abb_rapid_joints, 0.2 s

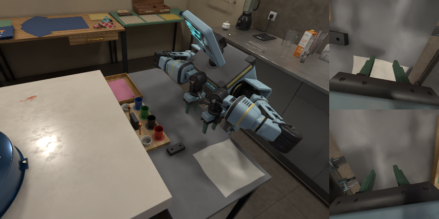R joints 138 -6 -84 99 103 -94 15, 355 112 890, 0 -1 -100, 100 0 0, 50. L joints 144 69 -88 138 109 -99 -19, 357 278 890, 0 1 -100, -100 -1 0, 51. Torso joints 264. Base. Camera 938 761 1604, -40 -65 -65, -88 47 7
T_ROB_R: MoveAbsJ [138.5,-5.5,-83.7,98.7,103.3,-93.5,15.1], vmax, fine, tool0;
T_ROB_R: g_MoveTo 50.3;
T_ROB_L: MoveAbsJ [143.6,68.7,-87.5,137.7,108.6,-98.5,-19.0], vmax, fine, tool0;
T_ROB_L: g_MoveTo 50.6;
Set_torso [264.2];
Set_base [0.0,0.0,0.0];

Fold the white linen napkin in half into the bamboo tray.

T_ROB_R: MoveAbsJ [138.4,-5.6,-83.7,98.6,103.3,-93.6,15.1], vmax, fine, tool0;
T_ROB_L: MoveAbsJ [143.6,68.8,-87.5,137.7,108.6,-98.5,-19.1], vmax, fine, tool0;
Set_base [0.0,34.7,0.0];
